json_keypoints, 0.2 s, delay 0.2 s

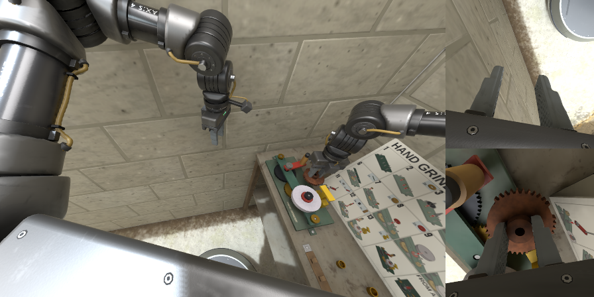R 520 -291 83, 0 0 -100, 14 -99 0, 28. L 482 110 252, 0 0 -100, -98 19 0, 38. Base. Camera 127 16 618, 64 14 -76, 21 -98 0
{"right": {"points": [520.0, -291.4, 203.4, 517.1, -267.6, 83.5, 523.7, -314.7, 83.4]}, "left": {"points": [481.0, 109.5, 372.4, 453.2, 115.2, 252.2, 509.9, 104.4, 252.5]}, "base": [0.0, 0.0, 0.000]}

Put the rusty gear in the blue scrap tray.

{"right": {"points": [511.5, -316.2, 294.9, 520.4, -310.4, 175.0, 523.1, -330.2, 175.9]}, "left": {"points": [480.2, 110.0, 372.5, 452.5, 115.6, 252.4, 509.2, 104.8, 252.7]}}
